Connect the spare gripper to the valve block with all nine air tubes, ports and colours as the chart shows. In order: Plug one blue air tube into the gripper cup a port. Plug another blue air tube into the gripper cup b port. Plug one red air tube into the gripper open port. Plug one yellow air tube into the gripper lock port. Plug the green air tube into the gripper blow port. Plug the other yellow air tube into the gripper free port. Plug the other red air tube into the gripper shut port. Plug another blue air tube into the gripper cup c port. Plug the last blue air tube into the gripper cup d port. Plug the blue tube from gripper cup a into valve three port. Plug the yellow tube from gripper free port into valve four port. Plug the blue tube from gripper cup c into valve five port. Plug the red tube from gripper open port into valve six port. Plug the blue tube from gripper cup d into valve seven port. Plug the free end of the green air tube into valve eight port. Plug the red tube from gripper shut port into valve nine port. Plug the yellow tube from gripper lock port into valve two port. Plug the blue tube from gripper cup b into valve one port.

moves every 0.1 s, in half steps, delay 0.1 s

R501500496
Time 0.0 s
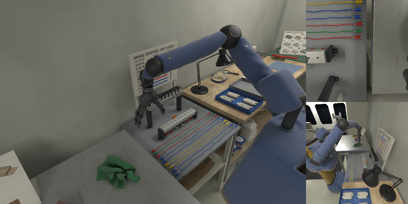C533 R481663457500600500416500445153t500408677i515590678m485590678e589562481

hold
hold
R498500498
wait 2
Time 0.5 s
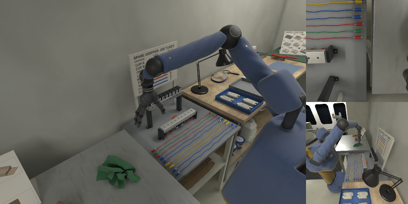C533 R482663457500600500416500445153t500408677i515590678m485590678e589562482

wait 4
B496500503
B484501510
B470502519
B457503527
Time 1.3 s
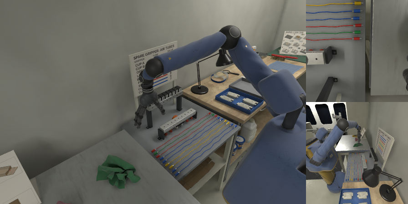C533 R482664451501600499417500444153t500408677i515590678m485590678e589562474

B448503533
B444503536
B445502535
B451502531
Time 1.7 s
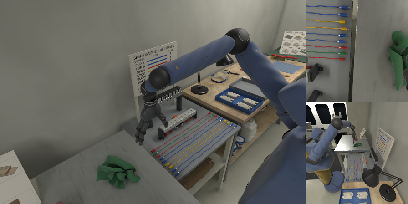C533 R487663414500600500424501435153t500408677i515590678m485590678e591562450

B462502525
B474502517
B488501507
R480514499
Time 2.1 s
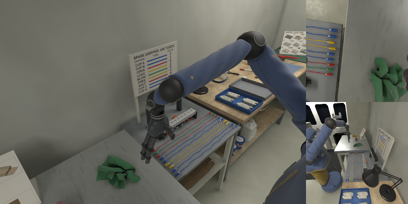C533 R493662394500600500428500431153t500408677i515590678m485590678e590564436

hold
hold
hold
hold
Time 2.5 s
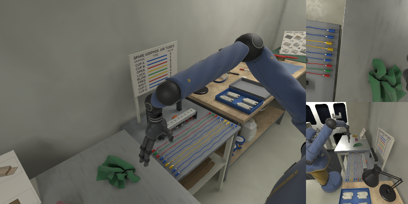C533 R491663394500600500428500431153t500408677i515590678m485590678e589564436

hold
hold
hold
hold
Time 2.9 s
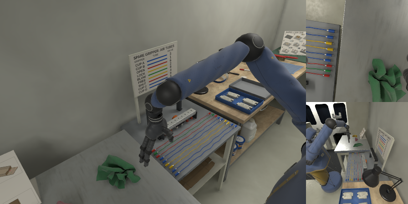C533 R491663394500600500428500431153t500408677i515590678m485590678e589564436

hold
R499498496
R499490496e523484530
R499484496e523476530
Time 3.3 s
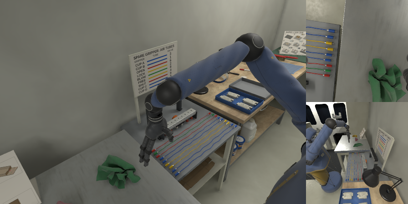C533 R491662394500600500428500431153t500408677i515590678m485590678e589563436

R500478498e523470532
R500472498e523464530
R498464498e523458530
R499460496e524454528
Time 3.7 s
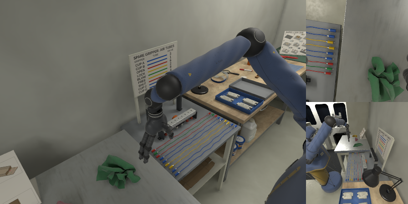C533 R491655394500600500428500431153t500408677i515590678m485590678e589556436

R499454496e524452528
R498450498e526450527
R498458498e526452529
R498462498e523454530
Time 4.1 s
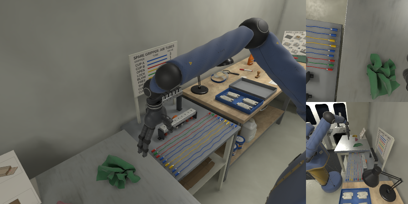C533 R491645394500600500428500431153t500408677i515590678m485590678e590547435

R498462498e523454532
R498460498e523454532
R501460496e525454533
R499462496e525454533
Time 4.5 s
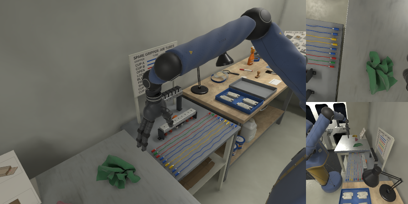C533 R491636394500600500428500431153t500408677i515590678m485590678e589538435

R498462498e525454533
R498462498e525454533
R499460496e525452533
R499456496e525450531
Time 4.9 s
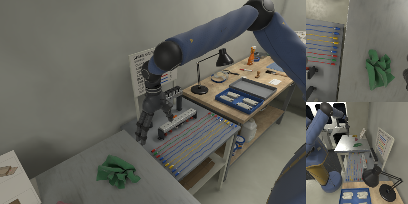C533 R491627394500600500428500431153t500408677i515590678m485590678e589529435

R499458496e525452533
R498462498e525454535
R498460498e525452533
R498458498e527452533
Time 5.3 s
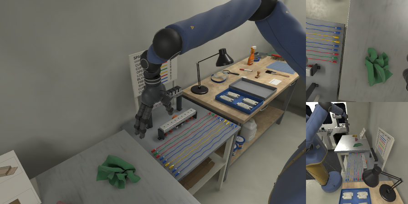C533 R491618394500600500428500431153t500408677i515590678m485590678e589520435

R499460496e527454535
R499462496e525454535
R499460496e527452533
R498462498e527454535
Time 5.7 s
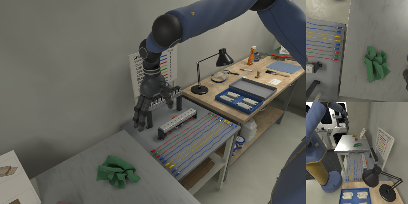C533 R491609394500600500428500431153t500408677i515590678m485590678e589511435

R500460498e527454535
R499460496e527454535
R499462496e527454535
R499464496e527454535
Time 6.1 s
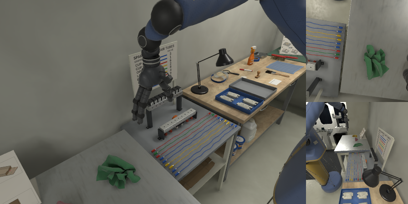C533 R491600394500600500428500431153t500408677i515590678m485590678e589503435

R498462498e527454535
R498462498e527454535
R499462496e527454535
R499460496e527454535
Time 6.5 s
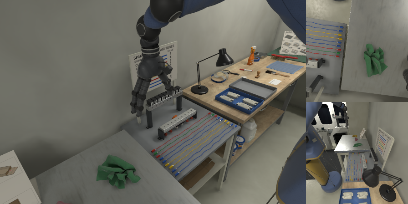C533 R491592394500600500428500431153t500408677i515590678m485590678e589494435

R499460496e527454535
R499462496e526454537
R499462496e528452537
R498462498e528452537
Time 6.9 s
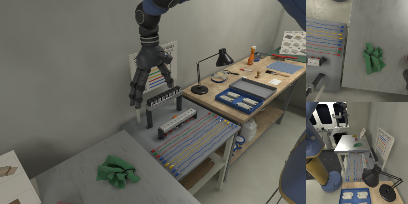C533 R491583394500600500428500431153t500408677i515590678m485590678e589485435

R498460498e528452537
R499458496e529452535
R499460496e528452537
R499464496e528452539
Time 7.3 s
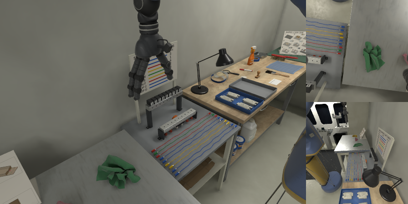C533 R491574394500600500428500431153t500408677i515590678m485590678e589476434

R499466496e526454541
R499472496e526458541
R498478498e528466539
R498484498e528476537
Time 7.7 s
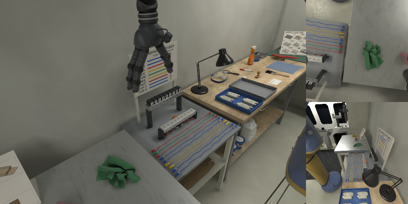C533 R491568394500600500428500431153t500408677i515590678m485590678e588469435

R499490496e528484537
hold
hold
hold
hold
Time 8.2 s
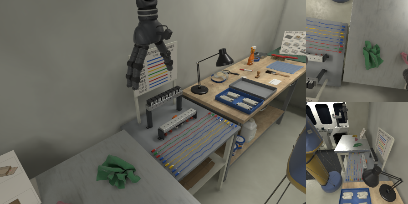C533 R491567394500600500428500431153t500408677i515590678m485590678e588468435

R506504501500502500500t500506500i500494500m500494500
R513510506500504500500t500512500i500488500m500488500
R514512511502504500500t500511500i500489500m500489500
R516512511502506500500t500510499i500490499m500490499
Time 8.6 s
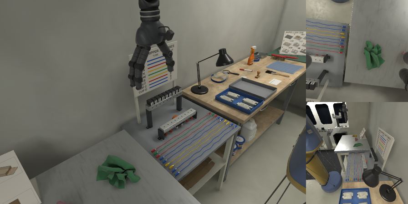C533 R493568396500600500426500432138t500419677i515579679m485579679e590468438

R529522519502510500500t500507499i500490499m500490499
R547534532502514500500t500506500i500489500m500489500
R565544547502520502500t500506500i500488500m500488500e574510614
R578550558502524502500t500507500i500487500m500487500e585514622
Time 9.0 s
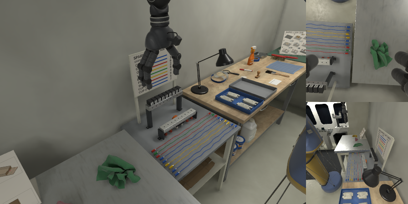C533 R503575403499600502419500441118t500427677i515567678m485567678e596470451

R585556563502526502500t500508500i500488500m500488500e587520622
R585558561502526502500t500508500i500488500m500488500e590524618
R585558561502526502500t500508500i500488500m500488500e593528613
R585558561504526501500t500509500i500488496m500488496e598530608
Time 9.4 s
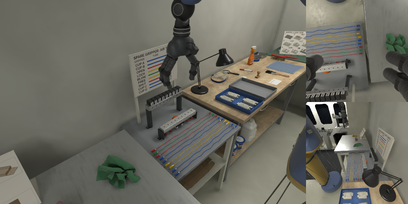C533 R522587418496600504409498458093t500437677i515552678m485552678e609476472

R587558561504526501500t500509500i500488490m500488490e601532600
R587558561502526502500t500510500i500487484m500487484e607534597
R587558563502526502500t500509500i500489486m500489486e610536595
R588560566502528502500t500511494i500489492m500489492e611538588
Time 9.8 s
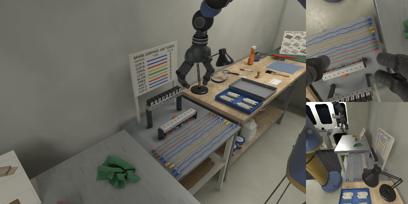C533 R541600433495600506403496477065t500448677i515535663m485535663e624483488

R587560563502528502500t500512488i500490497m500490497e616542584
R587558563502526502500t500512484i500489499m500489499e620546581
R587558563504526503500t500512487i500488499m500488499e625548576
R589558564504526503500t500510493i500495500m500495500e630552571
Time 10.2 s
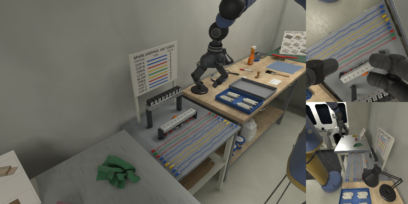C533 R560613448493599508400493497036t500464661i515522660m485522660e641491502

R587558563501526504500t500508498i500495500m500495500e637556566
R587558563501526504500t500506500
R587562561501528504500t500505500
R585564561503528505500t500507500e644572550
